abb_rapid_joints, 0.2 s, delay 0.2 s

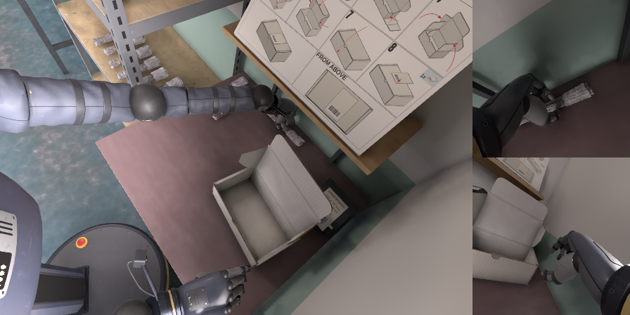R joints -3 22 -35 133 -36 -51 56, 482 -97 917, 69 16 -71, 72 -5 69, 25, tips 15 19 125, 15 75 125, 6 43 75, -10 40 66, -21 39 59. L joints 56 18 -29 36 19 -44 38, 785 334 799, 18 -14 -97, -88 -46 -10, 15, tips 15 -23 124, 16 -63 124, 7 -44 68, -10 -41 61, -21 -40 55. Torso joints 674. Base. Camera 399 -117 1528, 22 42 -88, 96 -23 13
T_ROB_R: MoveAbsJ [-3.4,22.3,-34.6,132.7,-35.8,-51.4,56.1], vmax, fine, tool0;
T_ROB_R: g_MoveTo 25.4;
T_ROB_R: Set_thumb [14.7,18.7,124.7];
T_ROB_R: Set_index [15.3,74.9,125.5];
T_ROB_R: Set_middle [6.2,43.4,74.7];
T_ROB_R: Set_ring [-9.6,39.8,66.3];
T_ROB_R: Set_little [-20.9,39.4,59.3];
T_ROB_L: MoveAbsJ [55.9,18.2,-28.7,35.6,19.2,-44.1,37.9], vmax, fine, tool0;
T_ROB_L: g_MoveTo 15.3;
T_ROB_L: Set_thumb [15.2,-22.8,123.7];
T_ROB_L: Set_index [15.5,-62.5,123.9];
T_ROB_L: Set_middle [6.8,-43.7,67.6];
T_ROB_L: Set_ring [-9.9,-41.4,60.6];
T_ROB_L: Set_little [-21.5,-40.3,54.7];
Set_torso [673.9];
Set_base [0.0,0.0,0.0];

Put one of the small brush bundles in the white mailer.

T_ROB_R: Set_thumb [14.7,18.8,124.7];
T_ROB_R: Set_index [14.7,74.6,126.0];
T_ROB_R: Set_middle [6.1,43.4,74.8];
T_ROB_R: Set_ring [-9.6,39.7,66.3];
T_ROB_R: Set_little [-20.7,39.4,59.2];
T_ROB_L: MoveAbsJ [55.1,19.9,-28.2,41.4,19.3,-48.5,38.6], vmax, fine, tool0;
T_ROB_L: g_MoveTo 5.5;
T_ROB_L: Set_thumb [15.2,-30.8,123.1];
T_ROB_L: Set_index [15.8,-56.7,123.5];
T_ROB_L: Set_middle [6.7,-43.9,67.2];
T_ROB_L: Set_ring [-9.9,-41.4,59.1];
T_ROB_L: Set_little [-21.0,-40.5,54.4];
Set_base [0.2,0.0,0.0];
